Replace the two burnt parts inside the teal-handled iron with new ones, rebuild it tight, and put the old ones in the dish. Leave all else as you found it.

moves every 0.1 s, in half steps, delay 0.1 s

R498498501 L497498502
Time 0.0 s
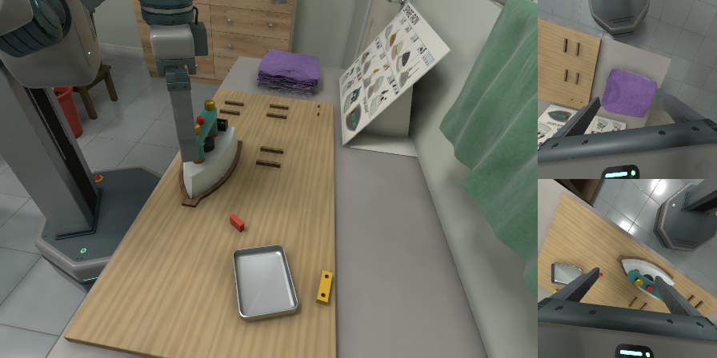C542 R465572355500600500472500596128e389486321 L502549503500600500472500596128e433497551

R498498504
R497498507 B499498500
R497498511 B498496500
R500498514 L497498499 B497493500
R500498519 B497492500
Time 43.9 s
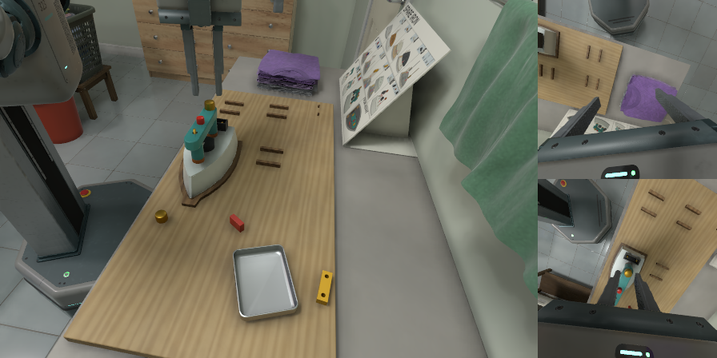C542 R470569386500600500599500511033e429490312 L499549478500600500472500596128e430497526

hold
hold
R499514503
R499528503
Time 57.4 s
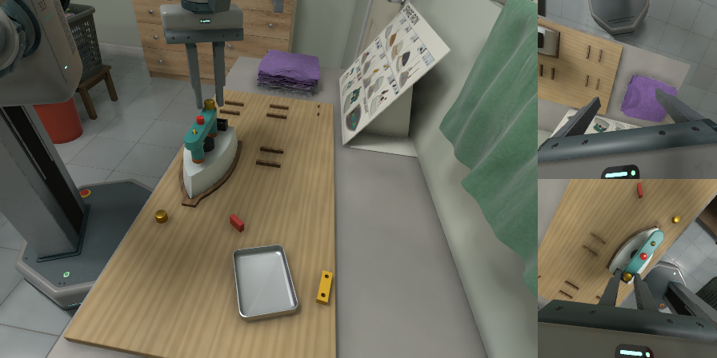C542 R470575386500600500401500486030e436504308 L499549478500600500472500596128e430497526

R497496502500654500500e492474510
R498498501500652500500
R497498499500652500500e490472511
R498498501500652500500
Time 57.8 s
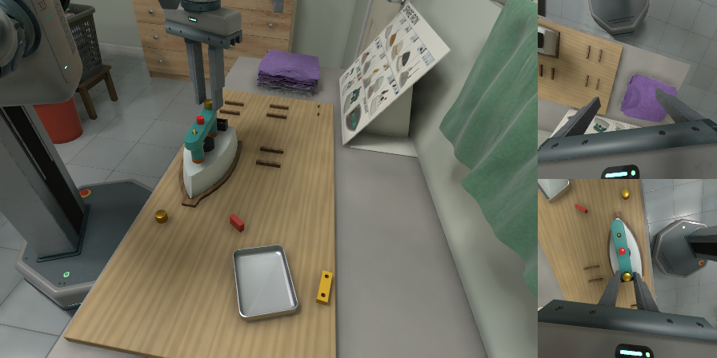C542 R470575386500600500423500564030e434499309 L499549478500600500472500596128e430497526

R498496501500652500500e490468514
R497498502500652500500
R498498501500652500500
R498498501500652500500e487460520
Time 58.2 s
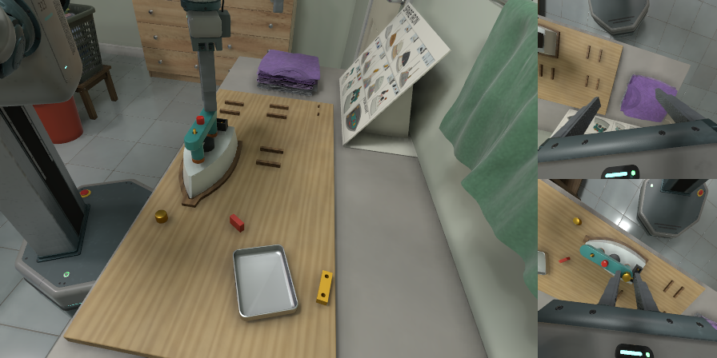C542 R470575386500600500495500600030e432493311 L499549478500600500472500596128e430497526

R498498501500654500500
R496496500500654500500
R496498500500654500500e482454528
R497496502500652500500
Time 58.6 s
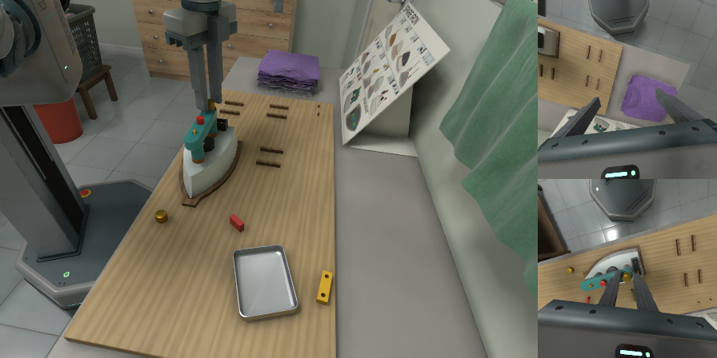C542 R470575386500600500570500571030e429486315 L499549478500600500472500596128e430497526

R498498501500648500500
R498496501499614498500
R498498501499570498500
hold
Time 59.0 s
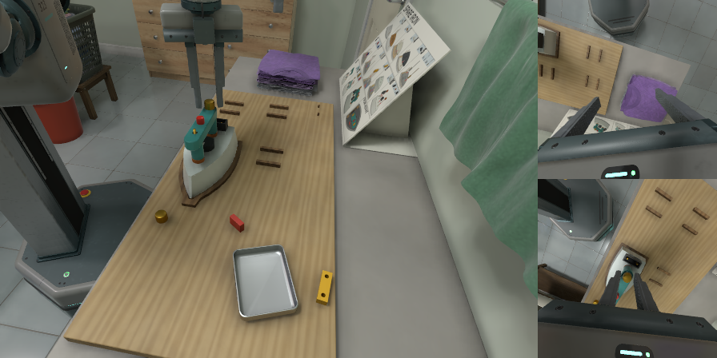C542 R470575386500600500599500511030e425479320 L499549478500600500472500596128e430497526

R497498499500510500470
hold
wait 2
R498498501500496500500e508508495
R497498502500462500500e515522486
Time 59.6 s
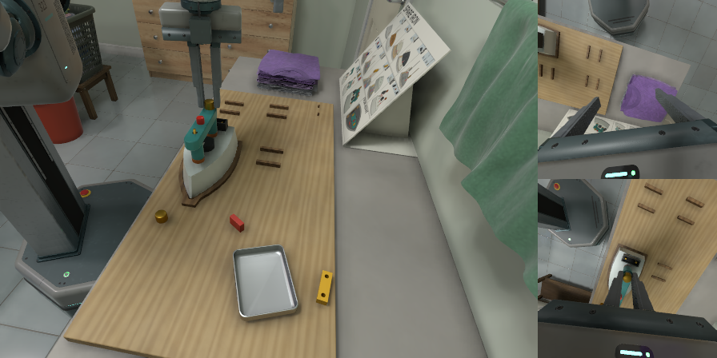C542 R470575386500600500600500507019e425478320 L499549478500600500472500596128e430497526

R497498502500418500500
R498498501500378500500
R498498501500358500500
R498498501500350500500e527556471
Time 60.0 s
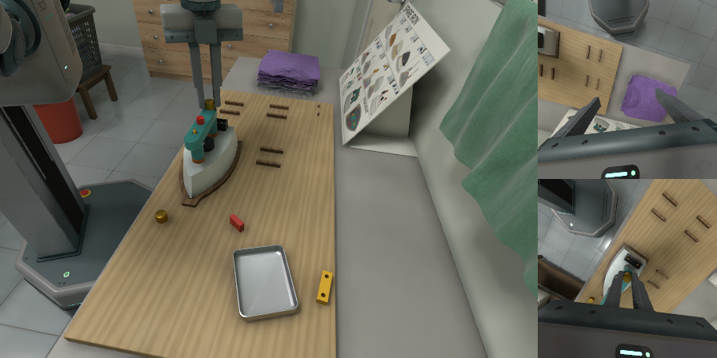C542 R470575386500600500588500548019e428484316 L499549478500600500472500596128e430497526

R498498501500348500500
R498498501500348500500
R499498503500348500500e524548482
R499498503500348500500
